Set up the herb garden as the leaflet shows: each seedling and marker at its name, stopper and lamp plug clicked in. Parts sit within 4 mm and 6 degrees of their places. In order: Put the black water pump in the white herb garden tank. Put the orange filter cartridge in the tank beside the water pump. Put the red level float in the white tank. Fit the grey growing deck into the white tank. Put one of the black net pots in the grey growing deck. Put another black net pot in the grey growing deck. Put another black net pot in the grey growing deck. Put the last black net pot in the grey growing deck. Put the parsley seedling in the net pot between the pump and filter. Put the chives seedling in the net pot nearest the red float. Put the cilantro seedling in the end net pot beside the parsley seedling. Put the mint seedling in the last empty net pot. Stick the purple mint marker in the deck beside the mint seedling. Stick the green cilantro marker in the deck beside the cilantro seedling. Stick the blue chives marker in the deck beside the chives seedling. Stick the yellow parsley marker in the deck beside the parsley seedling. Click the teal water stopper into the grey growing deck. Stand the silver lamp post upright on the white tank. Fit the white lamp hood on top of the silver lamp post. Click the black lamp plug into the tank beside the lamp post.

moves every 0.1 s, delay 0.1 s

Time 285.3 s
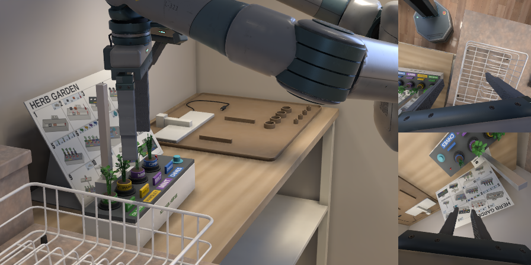C520 R457595640457579543412474460038e526533684 L471593504500600500493500400128e540547459

R516526565488535504500
R516526565489535504500
R515526564489535505500
R515526564489535505500
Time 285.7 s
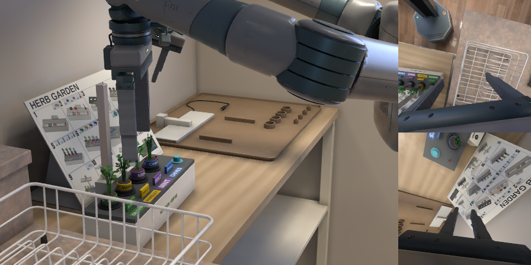C520 R462604661471584546406467501038e529538698 L471593504500600500493500400128e540547459

R515526563488535505500
R515526563488535505500
R515526562488535505500
R515526562489535505500e521521536
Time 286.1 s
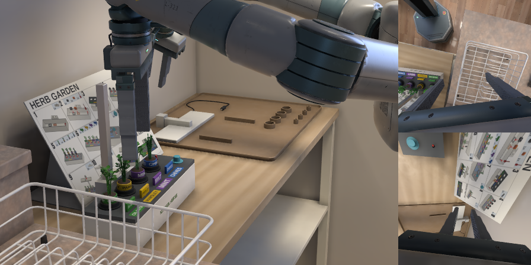C520 R466613682484589543417465542038e535546713 L471593504500600500493500400128e540547459

R515526562489535505500e523520535
R515525562489535505500e524519533
R515525561488535505500
R514526560488534505500
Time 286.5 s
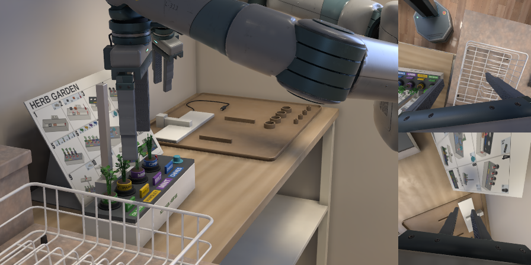C520 R470620699494593537439468572038e543553725 L471593504500600500493500400128e540547459

R513525560488534505500
R513526560488535505500
R513525560489535505500
R512525559489535505500
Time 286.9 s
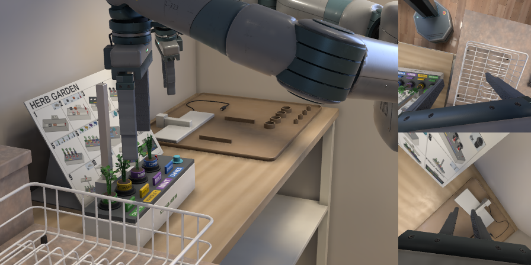C520 R475630722502597522479479595038e553560736 L471593504500600500493500400128e540547459

R512526559489534505500
R512529558489534505500
R510533555490532505500e517518512
R509537548491528504500
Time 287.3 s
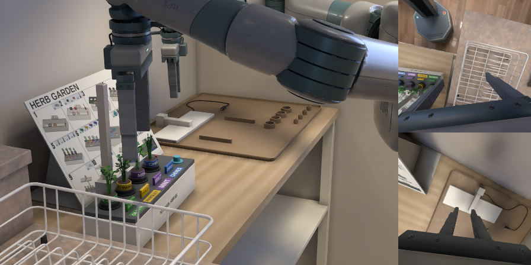C520 R478640741503600508519492598038e561567743 L471593504500600500493500400128e540547459

R507540535494520503500
R504538521496512502500
R503527510499506502500
R502514503
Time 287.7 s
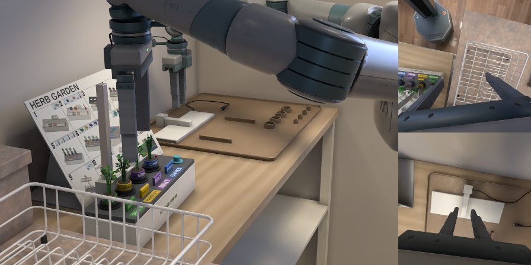C520 R480653753501600500541500591038e564573745 L471593504500600500493500400128e540547459

hold
hold
hold
hold
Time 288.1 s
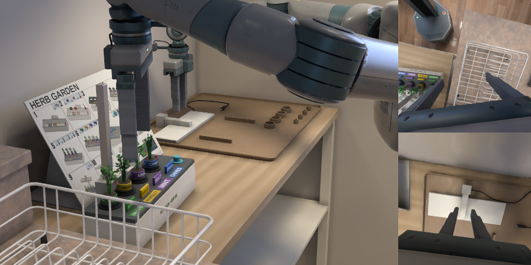C520 R480655753500600500542500591038e565574746 L471593504500600500493500400128e540547459

hold
R500499499
R500498498
hold
R500498498
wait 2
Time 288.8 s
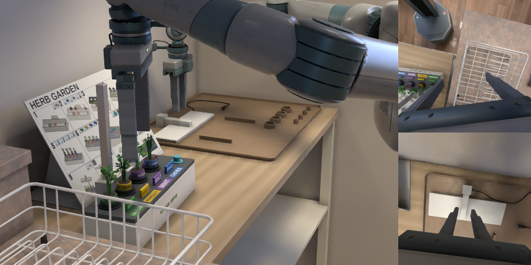C520 R480655753500600500542500591038e565574745 L471593504500600500493500400128e540547459

hold
R501510499
R500520500
R500530500
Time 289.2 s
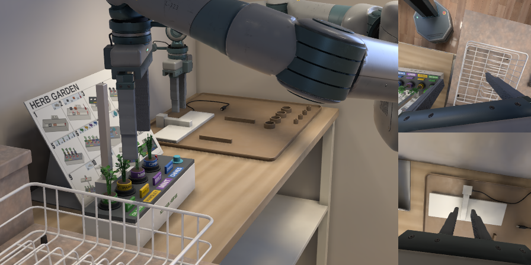C520 R480657753500600500542500591038e564575745 L471593504500600500493500400128e540547459

R499531500
R500526499500500500500
R501519499
hold
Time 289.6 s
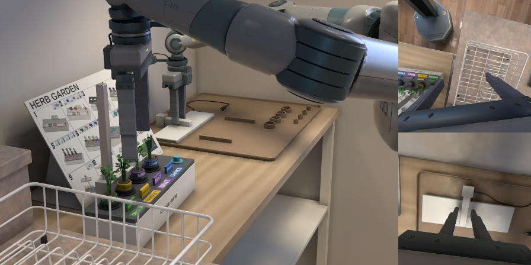C520 R479666753500600500542500591038e562579744 L471593504500600500493500400128e540547459

R502504499
hold
hold
R501499500500500500474
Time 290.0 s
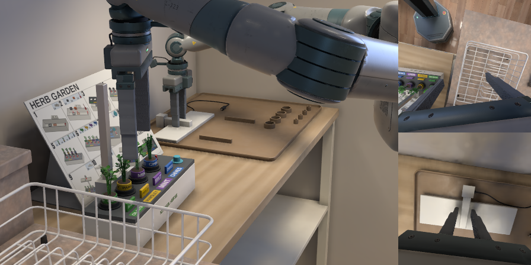C520 R480668753500600500542500591038e562580744 L471593504500600500493500400128e540547459

hold
hold
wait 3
R502484497
R504468493
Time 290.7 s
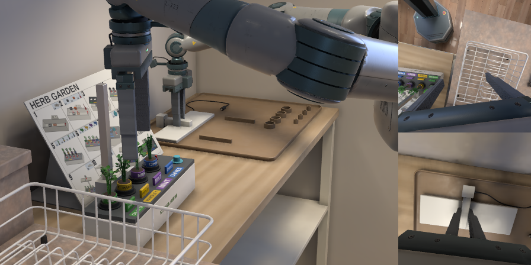C520 R480668753500600500542500591021e562580744 L471593504500600500493500400128e540547459

R509455483
R517452472
R524455459500499500500e520479511 Le498500502
R529460450e520481511
